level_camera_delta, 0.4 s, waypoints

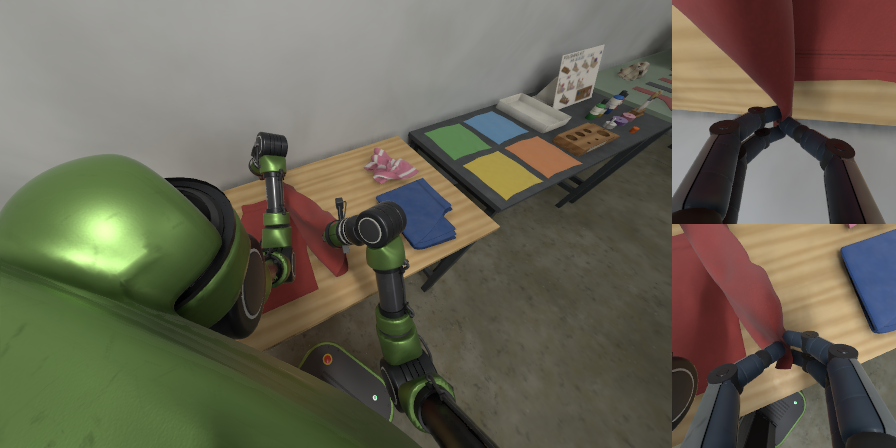R 16 543 348, 0 86 51, 98 -10 16, 0, tips 0 -7 141, 12 7 144, -12 7 144. L -238 609 659, 8 87 49, -97 19 -18, 0, tips 0 4 143, 12 -9 146, -12 -3 145. Base. Head 34 54. Camera 1559, 0 81 58, 100 0 0

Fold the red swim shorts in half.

R507500504t500513493i500489494m500487494 L507500504t500496498i500505498m500504498 B494503500
